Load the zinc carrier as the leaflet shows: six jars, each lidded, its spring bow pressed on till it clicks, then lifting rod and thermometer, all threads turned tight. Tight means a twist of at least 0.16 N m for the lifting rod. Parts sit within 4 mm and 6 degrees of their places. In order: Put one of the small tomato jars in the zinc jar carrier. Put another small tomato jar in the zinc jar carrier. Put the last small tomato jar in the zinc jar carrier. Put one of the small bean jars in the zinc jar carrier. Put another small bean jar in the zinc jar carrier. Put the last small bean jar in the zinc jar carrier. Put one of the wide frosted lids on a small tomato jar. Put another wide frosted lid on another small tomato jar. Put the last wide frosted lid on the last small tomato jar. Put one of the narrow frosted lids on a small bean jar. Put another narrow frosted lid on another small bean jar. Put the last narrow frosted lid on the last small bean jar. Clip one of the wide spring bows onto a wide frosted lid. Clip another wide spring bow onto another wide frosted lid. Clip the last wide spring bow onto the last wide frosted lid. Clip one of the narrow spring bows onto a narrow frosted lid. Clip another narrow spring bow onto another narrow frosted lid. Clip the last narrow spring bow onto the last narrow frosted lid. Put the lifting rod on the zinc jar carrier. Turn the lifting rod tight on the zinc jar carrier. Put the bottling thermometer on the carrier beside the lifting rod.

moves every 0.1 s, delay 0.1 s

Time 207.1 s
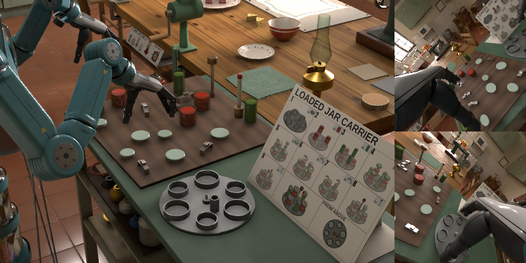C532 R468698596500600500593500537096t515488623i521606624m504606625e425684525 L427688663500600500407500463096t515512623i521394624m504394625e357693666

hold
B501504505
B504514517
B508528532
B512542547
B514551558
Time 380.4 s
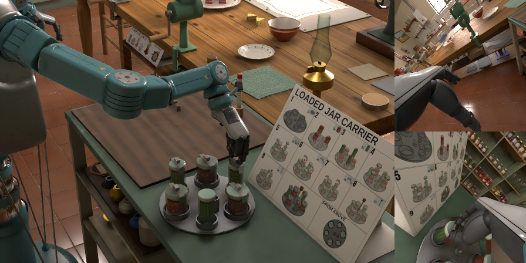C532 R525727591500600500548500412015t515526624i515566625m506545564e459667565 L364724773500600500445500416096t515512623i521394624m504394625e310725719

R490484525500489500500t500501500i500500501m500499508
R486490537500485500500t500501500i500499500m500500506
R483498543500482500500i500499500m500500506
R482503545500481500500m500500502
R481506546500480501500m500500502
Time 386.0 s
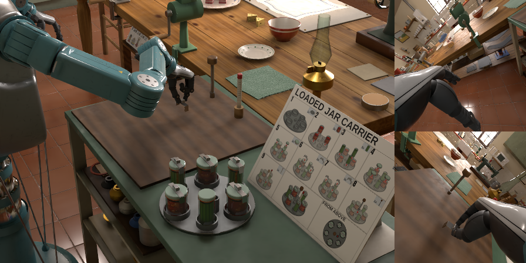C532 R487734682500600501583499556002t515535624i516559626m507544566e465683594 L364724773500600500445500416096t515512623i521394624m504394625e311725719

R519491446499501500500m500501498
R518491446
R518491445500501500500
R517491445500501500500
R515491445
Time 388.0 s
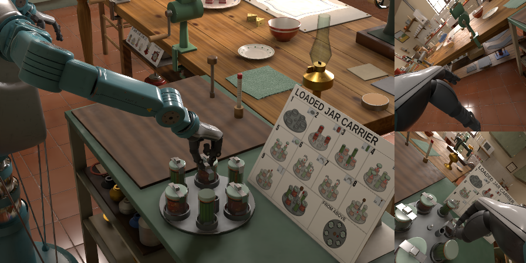C532 R505717565500600501587499550002t515535624i516559626m507545563e423637537 L364724772500600500445500416096t515512623i521394624m504394625e310725718

R501515484
R500510494
R500504499
R500500500
hold
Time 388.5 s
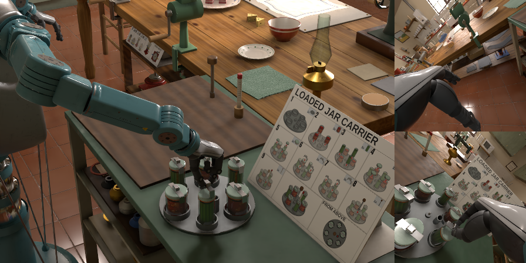C532 R505722557500600500587500550002t515535624i516559626m507545563e422642535 L364724773500600500445500416096t515512623i521394624m504394625e310725718

hold
R500501500t503520493i504480492m500500501
R500502501500501500500t505534483i507466482m500499502
R500503501t507544474i509458472m500500501
R500505501i508458471
R500506500i509457471m500501499
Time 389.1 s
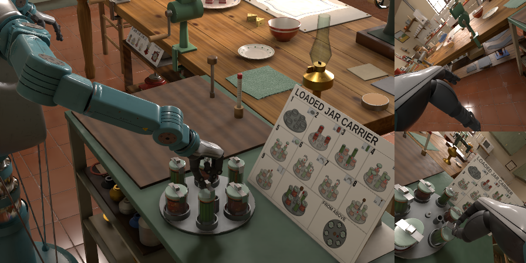C532 R505723557500600500587500549000t515537624i516558625m507545564e423642535 L364724773500600500445500416096t515512623i521394624m504394625e310725718

R500506500t508543474
R500506500
R500506500
R500505500
R500506500
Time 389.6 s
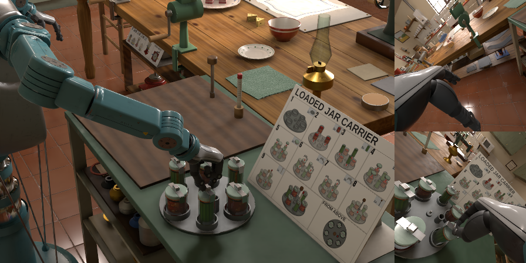C532 R505726557500600500587500549000t515537624i516559625m507545563e423644535 L364724773500600500445500416096t515512623i521394624m504394625e310725718

R500506500
R500506500
R500506500
R499508499
R499510499
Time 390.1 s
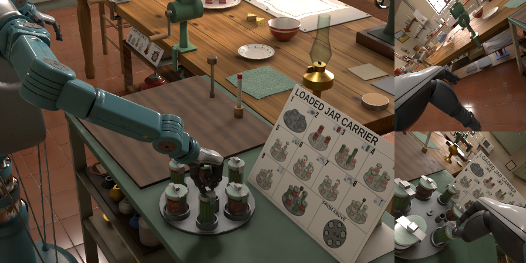C532 R506728557501600501587499549000t515537624i516558625m507545563e424645535 L363724773500600500445500416096t515512623i521394624m504394625e310725718

R499512500
R500514500
R500514500
R501502499500500501500
hold
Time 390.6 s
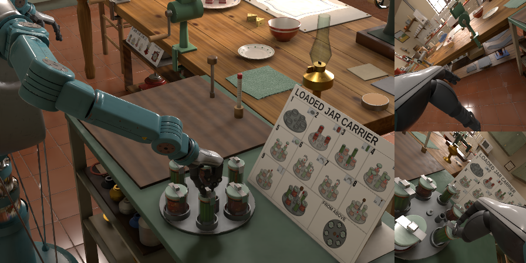C532 R505728557502600501587498549000t515537624i516558625m507545563e424646535 L363724773501600500445500416096t515512623i521394624m504394625e310725718

R501503500
hold
R499503500
hold
R499503500499499501500t504530485i506470484
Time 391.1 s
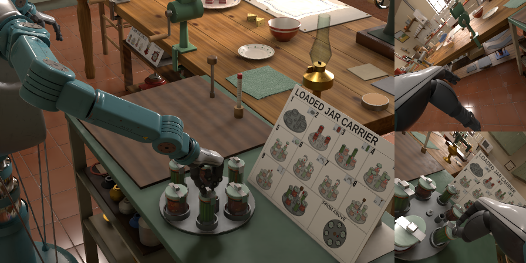C532 R506728557501600501587498549000t515537624i516558625m507545563e424645535 L364724773500600500445500416096t515512623i521394624m504394625e310725718

R499502500t501508498i501492498
R499501500t500499500i500501500
Rt500499500i500502500
R500499499t500502500i500500499
R500493500t500501500i500500499
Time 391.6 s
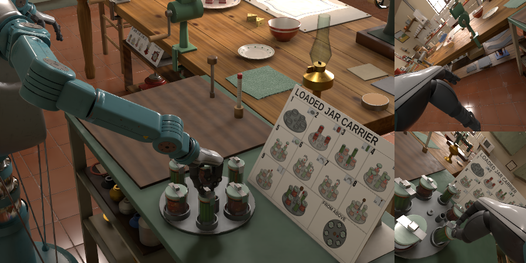C532 R505728557500600500587500550004t515534625i516560625m507545563e424645535 L364724773500600500445500416096t515512623i521394624m504394625e310725718

R500486500t500496499i499504500m500500501
R500484500t500491499i499509500m500500502
R500488500i499507500m500497505
R500494500t500495500i500503500m500497506
Rm499499506
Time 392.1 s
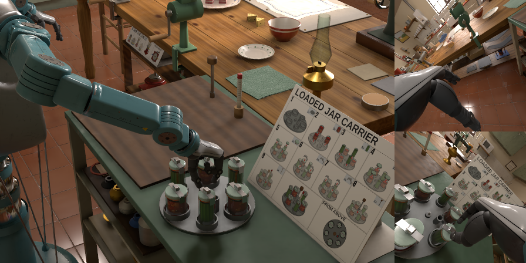C532 R505722557500600500587499549015t515526624i515568625m507544567e422642535 L364724773500600500445500416096t515512623i521394624m504394625e310725718

Rm499501505
R500500500
Rt501501500m500500502
Rt500499501i500503501m500500503
Rt500489502i500514502m499501516
Rt500475502i504527502m498519540
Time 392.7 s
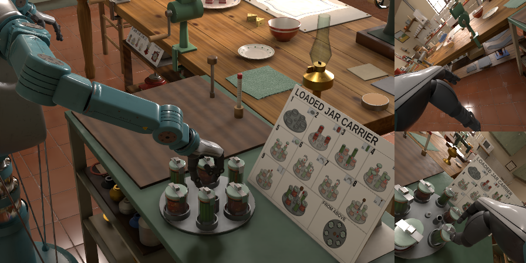C532 R505722557500600500587500549015t515526624i515568626m506543573e422642535 L364724773500600500445500416096t515512623i521394624m504394625e310725718

Rt500467499i504528499m498543548
Rt501473497i507523497m500554534
Ri506512497m502542514
Rm502526501
hold
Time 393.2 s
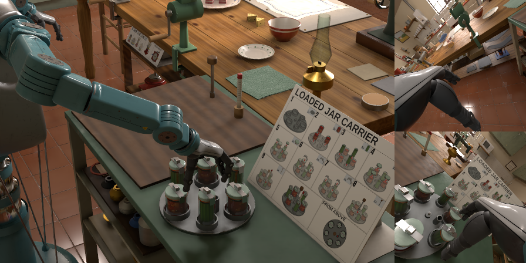C532 R505722557500600500587500549093t515490624i522602625m505594626e422642535 L364724773500600500445500416096t515512623i521394624m504394625e310725718

hold
R500499510t500502501i500497501m500498500
R501498522t500506501i500497501m500498500
R501497536t500511501i500492501m500492500
R502497545499501501500t500513501i500488501m500489500
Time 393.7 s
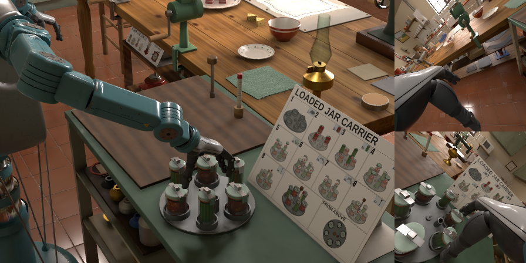C532 R506721561500600500587500549096t516490624i524603625m506604626e423640536 L364724772500600500445500416096t515512623i521394624m504394625e310725718

R502496552i500489500m500489500
R502496556500500500500i500491500m500489500
R501496558t499503498i500491499m500488499
R500497558t499507499i500490500m500488500
R501496557t500510500i500491500m501495500
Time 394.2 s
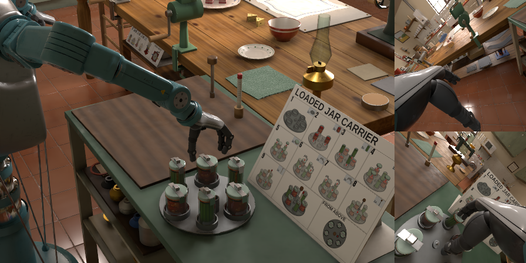C532 R506719588500600499587501549068t515504625i524587626m506587625e436629546 L364724773500600500445500416096t515512623i521394624m504394625e310725718

R502495556501501500500t500510500i500495500m501495500
R503495556t500504500i500497500m500497500
R502496556t500503500
R502496556t500502500i500497500m500498500
R502495556t501511499i500494499m500495499
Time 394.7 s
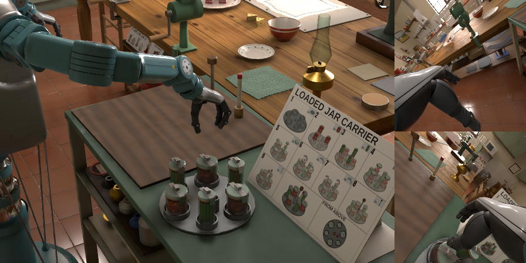C532 R507717617499600500587501549049t515514625i524578626m506579625e447642550 L364724773500600500445500416096t515512623i521394624m504394625e310725718

R502495556t500501500i500501500m500499500
R502496556i500502500m500501500
R501496557e522546544
R501496557
R502496557
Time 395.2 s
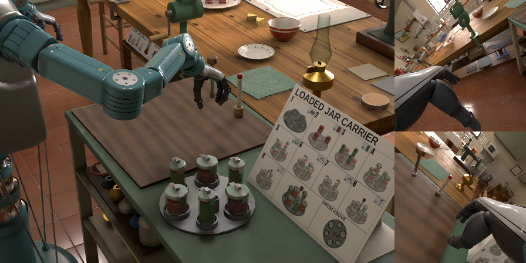C532 R508715647499600500588501548046t515517625i524577625m506577625e459669567 L364724773500600500445500416096t515512623i521394624m504394625e310725718

R502496556500501499500
R501496556
R501496556
R501496556
R502495556
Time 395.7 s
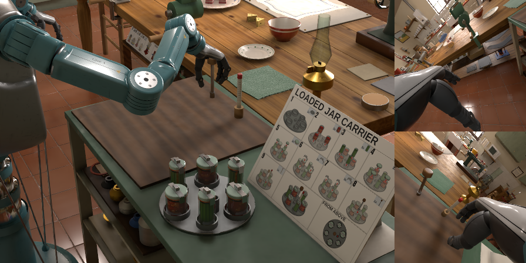C532 R509713676500600500588500548046t515516625i524577625m506578625e466680596 L364724773500600500445500416096t515512623i521394624m504394625e310725718

R502495557
R501496557
R501496556
R502497555
R503498551
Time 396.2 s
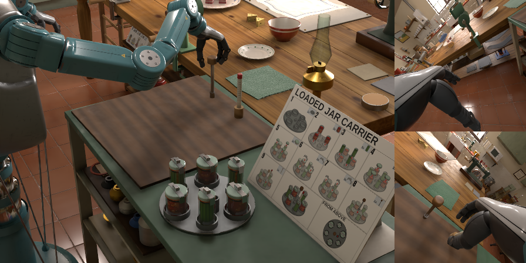C532 R510710705499600499588501548046t515516625i524577625m506578625e464678627 L364724773500600500445500416096t515512623i521394624m504394625e310725718

R502500545
R501503533
R501505521
R502504510
hold
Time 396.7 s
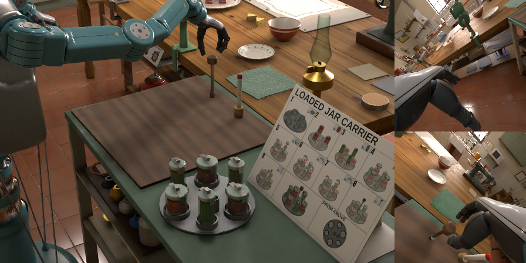C532 R510711726499600499588501548046t515516625i524577625m506578625e455669650 L364724773500600500445500416096t515512623i521394624m504394625e310725718

R501501500
hold
hold
hold
R500511500500501500500
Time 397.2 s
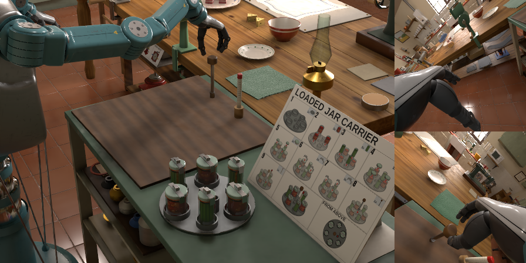C532 R511711727500600500588500548046t515516625i524577625m506578625e455669651 L364724773500600500445500416096t515512623i521394624m504394625e310725718

R500521499
R500524500
R501519500
R500512500
hold
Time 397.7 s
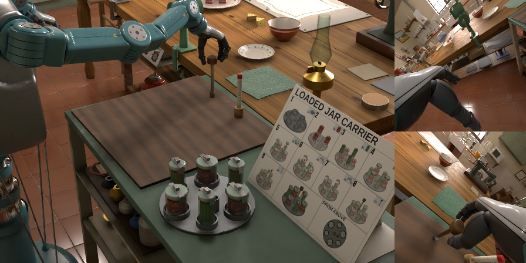C532 R511720726500600500588500547046t515516625i524577625m506578625e453672651 L364724773500600500445500416096t515512623i521394624m504394625e310725718

hold
Rt500503500i500497500m500498500
Rt500509500i500491500m500492500
Rt500511500i500489500m500488500
Rt501511498i499495499m500495499
Rt500501500i500498500m500499500
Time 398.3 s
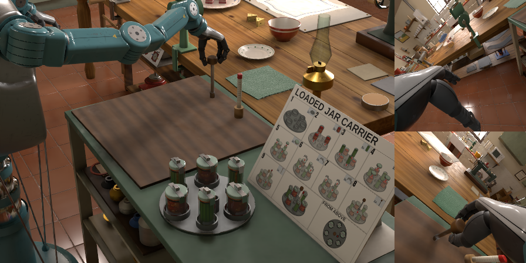C532 R511721726500600500588500547032t515523625i524570626m506571625e453673651 L364724773500600500445500416096t515512623i521394624m504394625e310725718

Rt501510498i499494499m500495499
Rt502526491i498484496m499485495
Rt504539483i497478493m499480492
Rt503532487i498483494m499485493
Rt502527491i499484496m500486495
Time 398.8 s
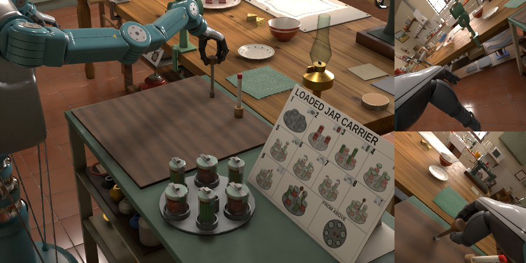C532 R511721726500600500588500547026t515527624i523568625m506568625e453673651 L364724773500600500445500416096t515512623i521394624m504394625e310725718

Rt502523492i499486496m500488496
Rt501520494i498488497m500489497
Rt501516495i498491497m500492497
Rt501513497i499492498m500493498
R500498500t501510498i499494499m500495499
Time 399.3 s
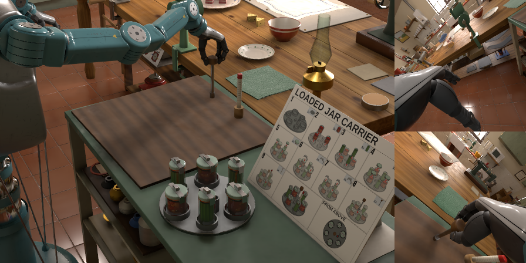C532 R511721726500600500588500547026t515526624i524567625m506568625e453673651 L364724773500600500445500416096t515512623i521394624m504394625e310725718

R500495500t501511497m500495498
R500490500t501513497i499493498m500494498
R500485500
R500480500i499493498
R500476500t502517496i498492498m500492497
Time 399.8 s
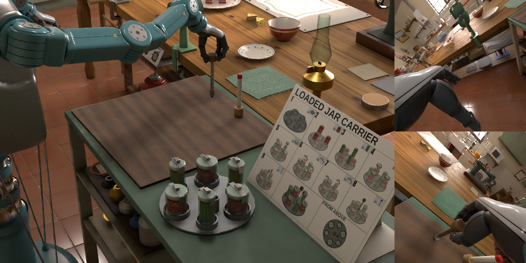C532 R511717726500600500588500547027t515526624i524567625m506568625e454671651 L364724773500600500445500416096t515512623i521394624m504394625e310725718

R501471496t502520494i498490497m500491496e508487493
R502465488500501501500t502522493i498489497m500490496
R503467473500504501500
R504476458500507500500t502523493i498488497m500490496
R506488447500508500500m500489496
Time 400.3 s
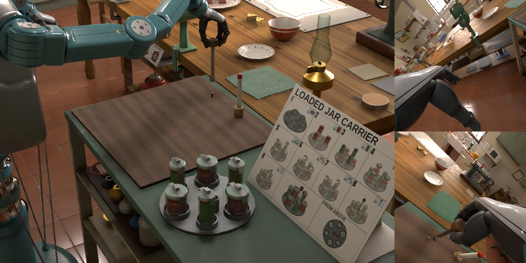C532 R512701719500600500590500544026t515526624i524567625m506567625e461668640 L364724773500600500445500416096t515512623i521394624m504394625e310725718

R507495443500508501500
R507498443500509501500
R507499443499509500500t502521494i499489497m499490497
R507500443499509501500
R507500442499509501500t502519494i498490497m500491497e505502452
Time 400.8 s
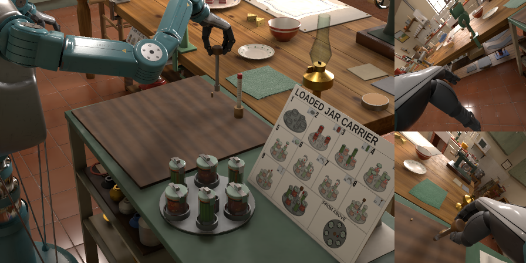C532 R515698693501600501595499531026t515526624i524567626m506567625e467674620 L364724773500600500445500416096t515512623i521394624m504394625e310725718

R506500442499509501500t502519495i498490497e503499451
R505499443500509500500t502518495m500492497
R504499443500509501500i499491497
R502498443500509501500
R500498443499509501500
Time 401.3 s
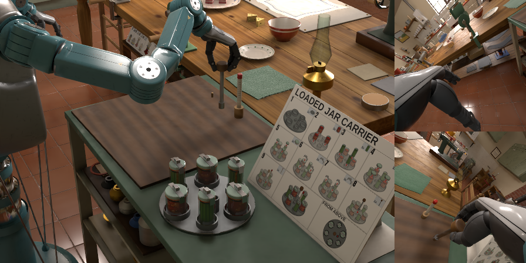C532 R518698660500600501599500514026t515526624i524567625m506567625e467673589 L364724773500600500445500416096t515512623i521394624m504394625e310725719

R497499443499508500500
R495499443500508500500t502520494i498489497m500490496
R493499443500509500500
R491498444499509501500
R490498444499509501500
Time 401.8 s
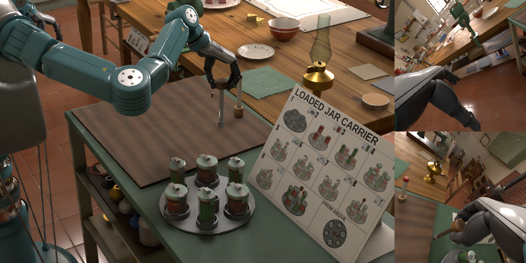C532 R515697631500600500600500498026t515526624i524567625m506567625e458663563 L364724772500600500445500416096t515512623i521394624m504394625e310725719

R489498444500509500500
R489498444500509500500t502521493e463438465
R489498444500509501500e462446474
R490499444500509501500e462458479
R490503444500508500500t502522493i498488497
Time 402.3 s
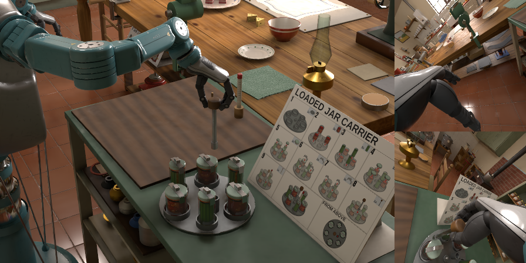C532 R510697605500600500599500484026t515526624i524567625m506567625e444639548 L364724773500600500445500416096t515512623i521394624m504394625e310725718

R490508444500508500500t502524493m499489496
R491518454500507500500
R495530472500505500500
R498534488t502522493
R499529496t502520494i498489497m500490496
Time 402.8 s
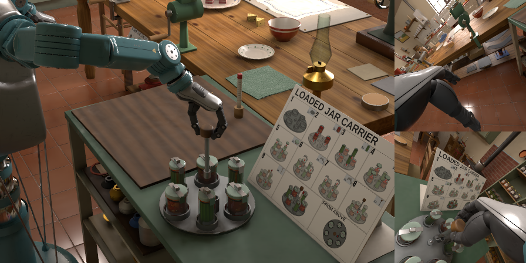C532 R505704581500600501596500472026t515526624i524567625m506567625e430628543 L364724772500600500445500416096t515512623i521394624m504394625e310725718

R499518500t502519495i498490497m500491497
R500507500t502518495
Rm500492497
hold
hold
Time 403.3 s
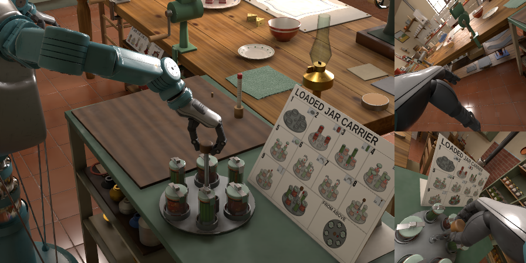C532 R505713580500600500596500471026t515526624i524567625m506567625e433630543 L364724773500600500445500416096t515512623i521394624m504394625e310725718

R500501500
R500503500
R500505500
R500505500
R500505500
R500505500
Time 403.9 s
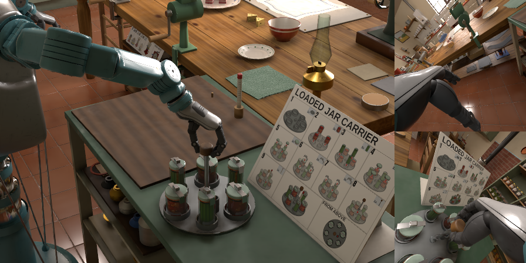C532 R505715580500600500596500471026t515526624i524567625m506567625e433631543 L364724773500600500445500416096t515512623i521394624m504394625e310725718

R501505501
R501505501
R500506501
hold
R500500500
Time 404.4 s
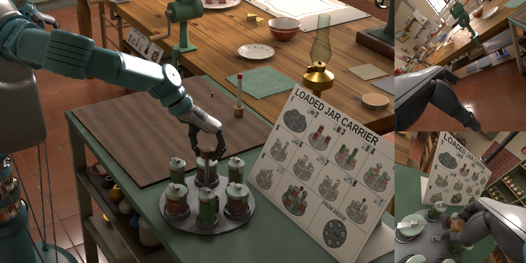C532 R506717580500600500596500471026t515526624i524567625m506567625e435633544 L364724773500600500445500416096t515512623i521394624m504394625e310725718

Rt501520494m500491497
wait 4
R500500500500502500500
R500500500499511500500i498489497
R500500500500523500500t501521494
R500500500500538500500
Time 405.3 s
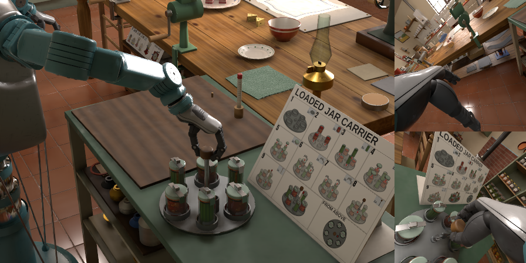C532 R506717580500600500592500461026t514526624i524567625m506567625e436633544 L364724773500600500445500416096t515512623i521394624m504394625e310725718

R501500499500549500500t502520494
R501500500500554500500
R500500500499554500500
R500499500499545501500
R500497500499533501500
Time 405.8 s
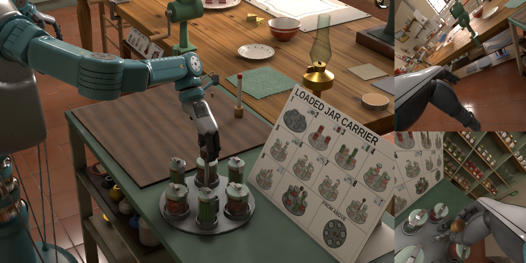C532 R506717580500600500530500405026t514526624i524567625m506567625e449649551 L364724773500600500445500416096t515512623i521394624m504394625e310725718

R500497500500518500500
hold
hold
R500499500t502514496i499492498m500493497
R500500500500498500500t501505499i500497499m500498499
R499498500500490500500t500499500i500501500m500501500
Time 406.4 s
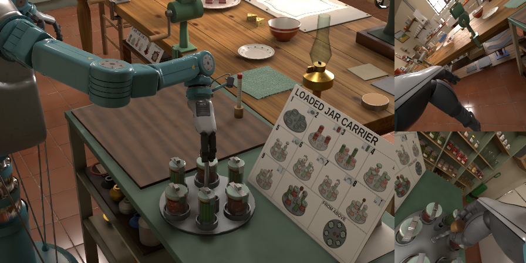C532 R506717580500600500508500400026t514526624i524567625m506567625e453655555 L364724773500600500445500416096t515512623i521394624m504394625e310725718

R499496500500478500500t500499500i500502500m500501500
R500496500500464500500t499498500i500502500m500502500
R500498500500454500500t500498500i500502500m500502500
R499500500500449500500t500495500i500505500m500505500e470465479
R498500499500447500500t500496500m500504500
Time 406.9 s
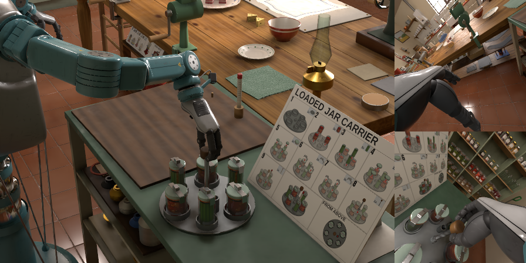C532 R506716580500600500560500420033t514523624i524570625m506570625e443642547 L364724773500600500445500416096t515512623i521394624m504394625e310725718

R499500499501447500500t501498500
R499500499501448501500t501505500i500496500m501497500
R499500500501449501500t501506500i500495500m501495500
R499501499501451500500t500506500i500495500
R500500499501463499500t500504500i500496500m500495500
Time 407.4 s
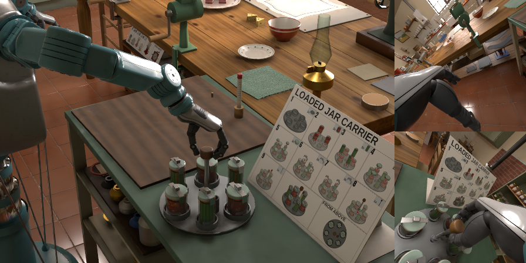C532 R505716580499600500600501500031t515524624i524570625m507570625e431627544 L364724773500600500445500416096t515512623i521394624m504394625e310725718

R500499499501478499500t500508498i499495499m500496499
R500499500501486500500t502523493i498488497m499490496
R500500500500488500500t504534486i498482494m499484493e508487513
R501499499t503530489i498484495m499486494e506492509
R502499499500500499500i498483495m500485495e506490510
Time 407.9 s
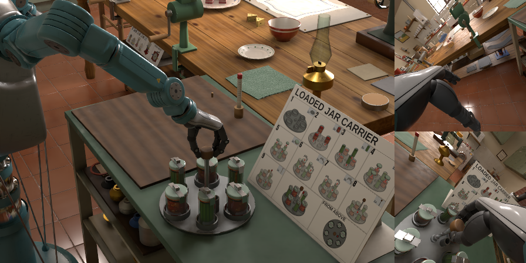C532 R505716579500600500594500534025t516528624i524568625m506568625e434620549 L364724773500600500445500416096t515512623i521394624m504394625e310725718

R501499500500505500500t502527490i498484495m500487495e505491509
R500499501500508500500t501524492i498487496m500490496e498502498
R500500501500509500500t501519494i498489497m500492497
R500500500500509500500t501516496i498491498m500493498
R500500500500514500500t502512497i498493498m500495498
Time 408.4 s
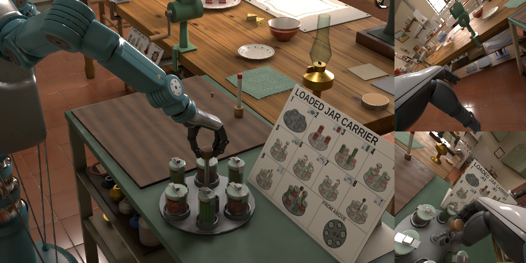C532 R505716580500600500596500527025t514527624i525567625m506568625e434619550 L364724772500600500445500416096t515512623i521394624m504394625e310725718

R500500501500529500500t502511497i498494498
R501500500500544500500t502510498i499494499m500496499e505525491
R501500500500551500500t502512497m500495498
R501500501499553500500t503518495i498490498m500492498
R501500501499553500500
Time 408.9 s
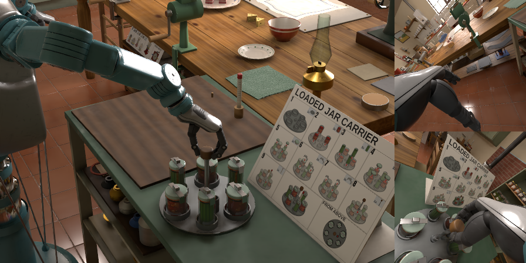C532 R505716580499600501596501471027t514526624i524568626m506568625e435630545 L364724773500600500445500416096t515512623i521394624m504394625e310725718

R501500500499553500500t503517495
R501500500500553500500t503516496i499493498m500494498
R501500500500550500500t502511498i499495499m500496499
R500500500499540500500t501503500i500499500m500499500
R500500500499525501500t501500500i500501500m500501500
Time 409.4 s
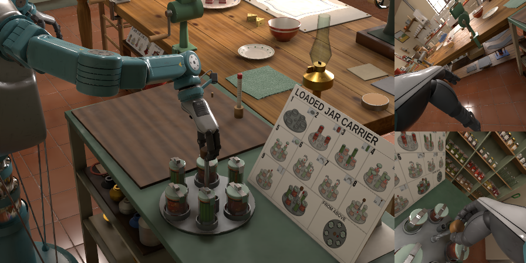C532 R506716580500600501533501406026t513526624i524567626m506567625e449648552 L364724773500600500445500416096t515512623i521394624m504394625e310725718

R500500500500502501500t501499500i500502500m500501500
R500501500500481500500t501498500i500502500m500502500
R499501500500463500500t500498500i500503500m500502500
R499500500500452500500t500495500i500505500m500505500
R499500500500448500500t501496500
